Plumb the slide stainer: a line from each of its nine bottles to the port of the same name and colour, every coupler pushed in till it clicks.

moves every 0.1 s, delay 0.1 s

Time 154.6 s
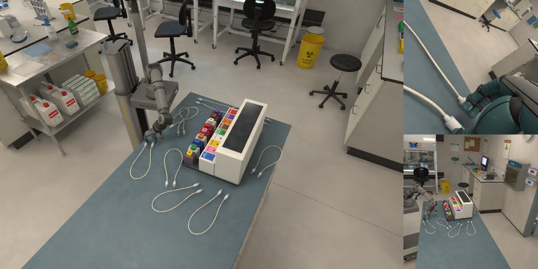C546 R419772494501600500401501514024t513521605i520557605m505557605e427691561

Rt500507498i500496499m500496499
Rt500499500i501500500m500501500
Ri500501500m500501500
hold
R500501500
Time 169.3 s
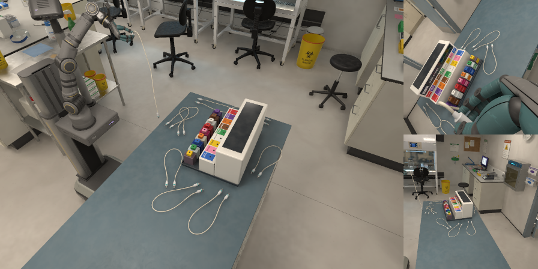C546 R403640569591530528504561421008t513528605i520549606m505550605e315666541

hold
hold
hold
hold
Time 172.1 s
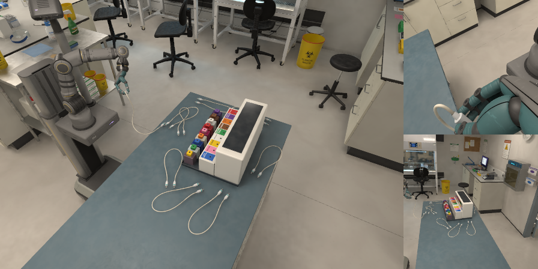C546 R392700521555556438417548470009t512528605i520549606m505550605e314665538

R551534448492493495500
R554534448491491494500
R555534448491490494500e535517472
R556533448491489493500
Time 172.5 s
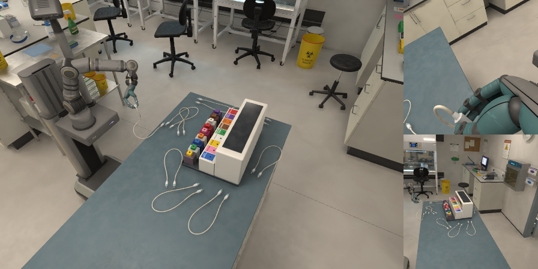C546 R405710507558550436420548465009t512528605i520548606m505550605e325668530

R556533447492489493500
R556533448491489493500
R556534448491489493500
R555533448491489493500t504517494i498489495
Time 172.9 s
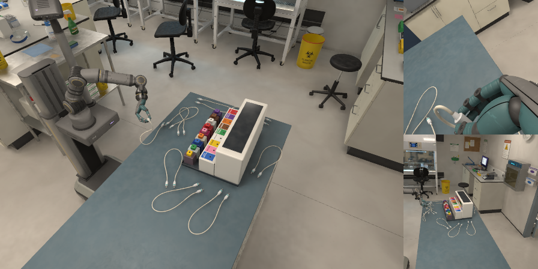C546 R425722488569539438428549451009t512528605i520548606m505550605e337675521

R554531451489488493500
R553527455487486493500
R551521463483481494500
R549514470479477494500
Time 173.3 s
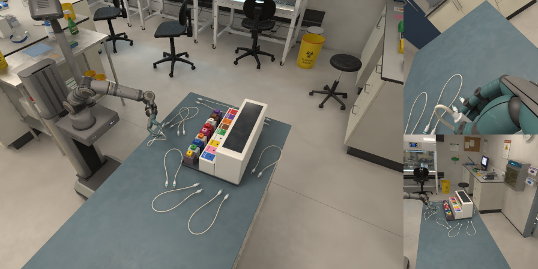C546 R443732472578527443438548438008t513528605i520548605m505550605e348686515

R546508477475474494500
R544505481473472494500
R543503484473472495500
R542503485474473496500
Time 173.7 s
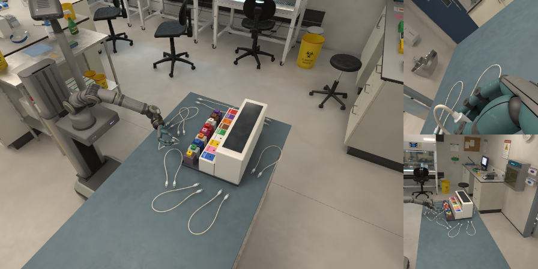C546 R458735464591509460459533415008t513528605i521548605m505550605e354695512

R538505487477476496500
R534508489481480497500
R527512492487485498500
R521515495492491499500
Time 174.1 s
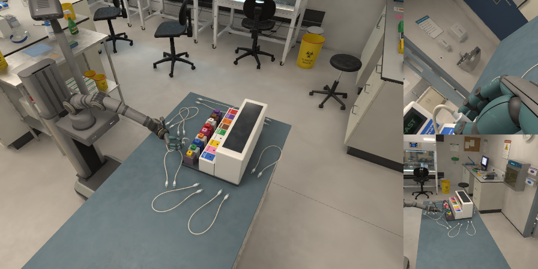C546 R471737460599498485485510402008t513528605i521548605m505550605e359707510

R514514497495495499500
R508512499
R504507499
hold
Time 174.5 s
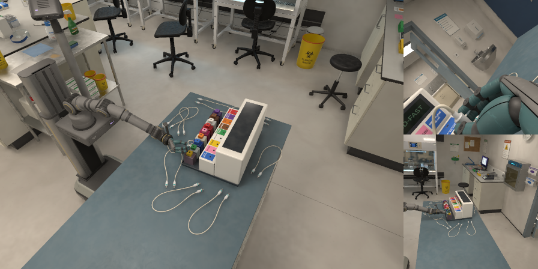C546 R477742459600496493493502400008t513528605i521548605m505550605e362717509

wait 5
R499499499
hold
hold
hold
hold
R499501500501500500500
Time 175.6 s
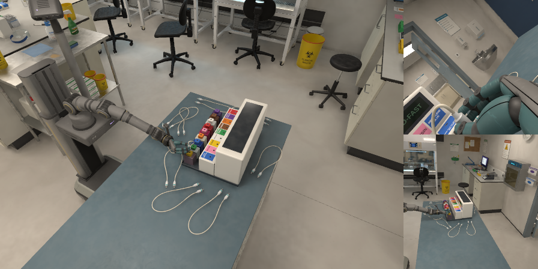C546 R477742459600496493493502400008t513528605i521548605m505550605e362718509

R499503500502500501500
R499505501
R499506501502500502500
R499507501
R499507500
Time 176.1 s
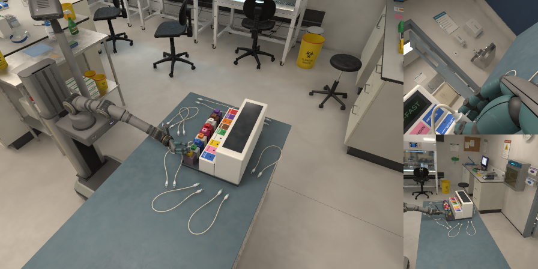C546 R477744459600497493493503400008t513528605i521548605m505550605e362718509

R499507500501500501500
R500507499
R500507500
R500507500
